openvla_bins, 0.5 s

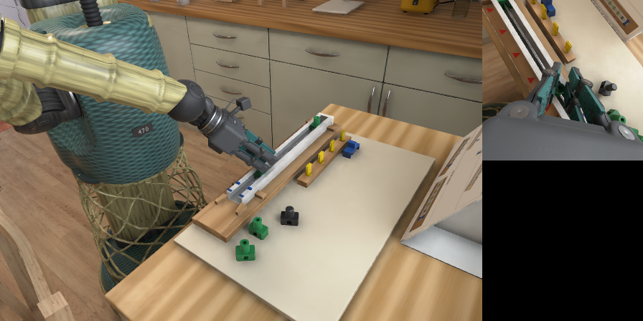R 53 -5 833, 73 51 46, 10 59 -80, 17. Base. Camera 587, -8 -80 -59

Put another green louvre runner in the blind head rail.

172 93 170 128 128 128 16 128 128 128
